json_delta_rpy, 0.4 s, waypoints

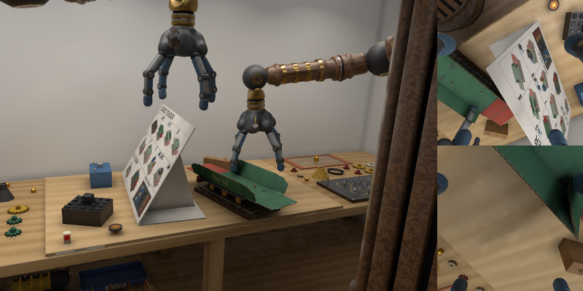R 645 -27 114, 4 -14 -99, 97 26 0, 195, tips 0 -107 179, 108 0 179, 0 107 179, -107 0 179. L 492 305 348, 0 0 -100, -26 97 0, 174, tips 0 97 179, 97 0 179, 0 -97 179, -97 0 179. Base. Camera -449 611 479, 88 -39 -25, -40 -92 5

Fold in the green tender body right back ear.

{"right": {"position": {"x": -14.9, "y": 30.0, "z": 21.0}, "rotation": {"roll": -0.1, "pitch": 0.0, "yaw": 0.1}, "thumb": {"thumb_x": 0.0, "thumb_y": -0.5, "thumb_z": -0.4}, "index": {"index_x": 0.1, "index_y": -0.4, "index_z": 0.1}, "middle": {"middle_x": 0.0, "middle_y": 0.1, "middle_z": -0.1}, "ring": {"ring_x": -0.3, "ring_y": 0.0, "ring_z": -0.1}}, "left": {"position": {"x": -0.1, "y": 0.6, "z": -0.1}, "thumb": {"thumb_x": 0.0, "thumb_y": 0.6, "thumb_z": 0.2}, "index": {"index_x": 0.3, "index_y": 0.0, "index_z": 0.1}, "middle": {"middle_x": 0.0, "middle_y": -0.3, "middle_z": 0.1}, "ring": {"ring_x": -0.8, "ring_y": 0.0, "ring_z": -0.1}}}
